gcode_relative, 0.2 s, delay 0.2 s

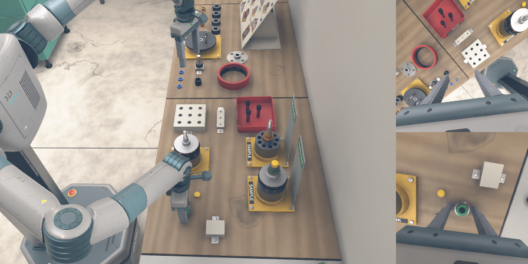R 638 -219 14, 0 0 -100, 0 -100 0, 64. L 638 305 251, 0 0 -100, -51 -86 0, 80. Base. Camera 783 -798 1094, -8 65 -76, 100 5 -6

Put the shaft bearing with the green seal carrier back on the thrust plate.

T1 G91 G1 X0.0 Y-0.3 Z-0.1 A0.0 B0.0 C0.2 S35.1
